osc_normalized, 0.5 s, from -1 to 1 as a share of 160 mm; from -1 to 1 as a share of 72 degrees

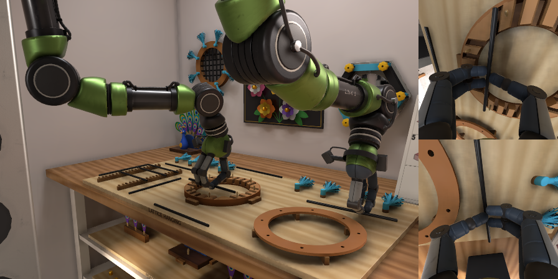R 525 -292 769, 11 1 -99, 99 9 11, 0, tips 0 -9 129, 12 5 131, -12 5 131. L 415 54 775, -27 1 -96, 96 0 -27, 2, tips 0 9 129, 12 -10 130, -12 -10 130. Base. Camera -181 -543 1048, 70 70 -17, 70 -71 -2

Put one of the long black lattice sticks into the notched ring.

[0.000, 0.000, 0.000, 0.000, 0.000, 0.000, 0.99, 0.000, 0.000, 0.000, 0.000, 0.000, 0.000, 0.000, 0.000, 0.000, -0.002, -0.005, -0.090, 0.004, 0.003, 0.003, 1.00, 0.000, 0.000, 0.000, 0.000, 0.000, 0.000, 0.000, 0.000, 0.000, 0.000, 0.000, 0.000]
